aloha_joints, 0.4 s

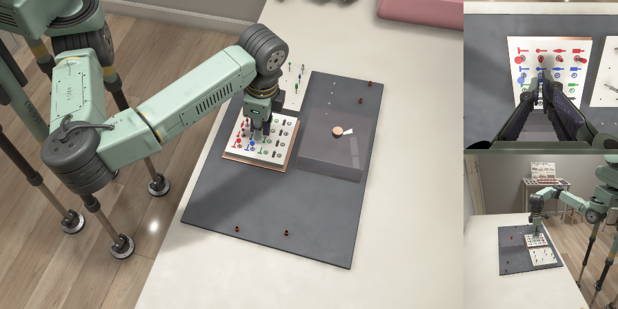R joints 58 100 -79 117 -74 96 -125, 637 11 844, -4 0 -100, -10 100 0, 4. Torso joints 563. Base. Camera 856 -524 1628, -27 48 -83, 92 40 -6
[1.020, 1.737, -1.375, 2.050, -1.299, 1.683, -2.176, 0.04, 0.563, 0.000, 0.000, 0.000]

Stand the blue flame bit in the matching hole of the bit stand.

[1.020, 1.738, -1.374, 2.051, -1.299, 1.683, -2.176, 0.15, 0.563, 0.000, 0.000, 0.000]
